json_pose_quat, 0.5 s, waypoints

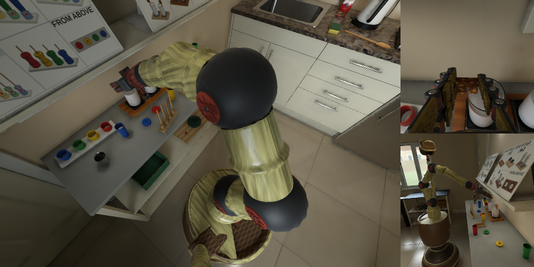R 712 62 178, 79 25 -55, 30 -95 0, 34. Base. Camera 28 147 685, 40 -34 -85, -65 -76 0
{"arm": {"position": [0.712, 0.062, 0.178], "rotation": [0.071, -0.871, -0.133, -0.467], "gripper": 0.034}, "base": [0.000, 0.000, 0.000]}

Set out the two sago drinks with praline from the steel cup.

{"arm": {"position": [0.712, 0.060, 0.169], "rotation": [0.069, -0.872, -0.129, -0.467], "gripper": 0.031}}
